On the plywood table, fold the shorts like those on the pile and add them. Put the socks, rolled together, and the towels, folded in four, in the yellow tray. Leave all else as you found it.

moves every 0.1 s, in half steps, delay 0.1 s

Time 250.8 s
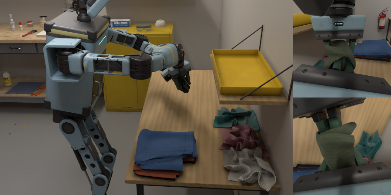C527 R544681632524597510589474537043e489623562 L540673635539514409417549473007e484652752

R500498502500500500490
R500498502500500500490
R500498502500500500490
R499500504502500500490
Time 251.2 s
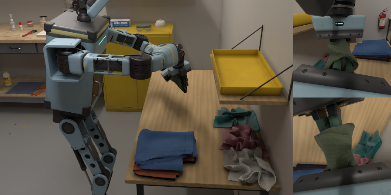C527 R544681632524597509589474537026e489623562 L540673635539514409417549472007e483652752

R499500504502500500490
R498500502500500502490
R499498504500500502490
R499498504500500500491
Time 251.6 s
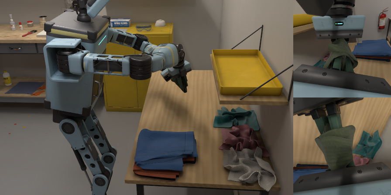C527 R544681632524597510589474537016e489623561 L540673635539514409417549472008e483652752

R497500505500500500492
R497500505500500500492
R497500505500500500493
R499498506500498500493
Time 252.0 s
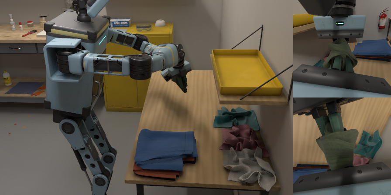C527 R544681632524597510589474537013e489623561 L540673636539514409417549472008e483653752

R499498506500498500493
R499498506500500500494
hold
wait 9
R499498504 L498500492500502500510
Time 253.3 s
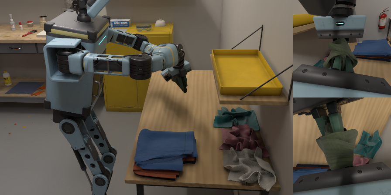C527 R544681632524597510589474537013e489623561 L540673636539514409417549472008e483653752

L498500492500502500507
R498500502
L499500496
R498502502
R500500500
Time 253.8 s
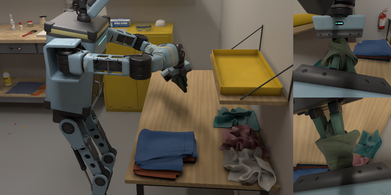C527 R544681631524597510589474537012e489623561 L540673635538514409417549473014e483652752

R502500498
R503502495
R504502491
R505502487
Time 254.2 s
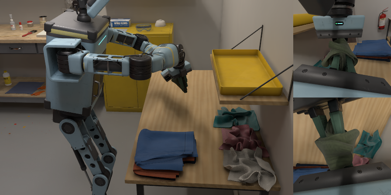C527 R544681630524597510589474537012e488623560 L540673635538514409417549473015e484652752

R508502482
R508504482
R508504482
R509504484
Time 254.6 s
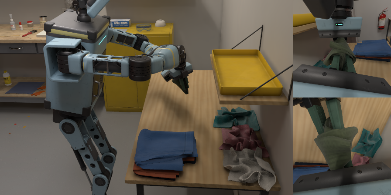C527 R546682627524597510589474537011e488624558 L540673635538514409417549473015e484652752

R506502488
hold
hold
hold
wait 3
